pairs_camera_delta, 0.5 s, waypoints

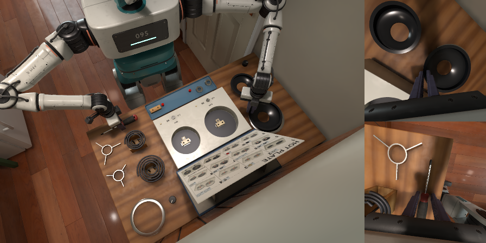R -314 14 1095, 7 35 93, -48 -81 34, 38. L 347 -58 1084, 11 40 91, 95 22 -21, 11. Base. Camera 1809, -1 -38 -93

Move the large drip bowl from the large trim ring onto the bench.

R: position x=+0 y=-12 z=-28 rotation rx=+0.0 ry=+0.1 rz=+0.0 | L: position x=+11 y=-8 z=-28 rotation rx=+0.0 ry=+0.9 rz=+1.2 grip=-11 | base forward=+0 left=+0 turn_left=+0.0
